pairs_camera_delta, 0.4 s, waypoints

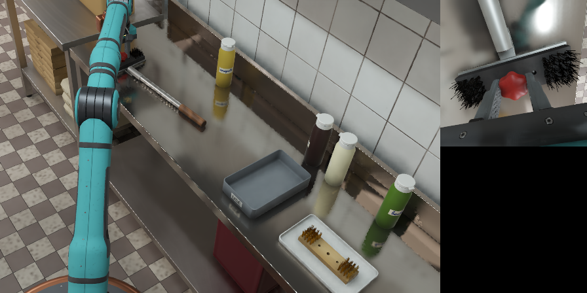R -381 -350 1974, -10 71 69, -74 41 -53, 37. Camera 1210, 10 -71 -70

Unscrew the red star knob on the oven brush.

position x=+1 y=+0 z=+0 rotation rx=+5.6 ry=-41.6 rz=-40.7 grip=-10
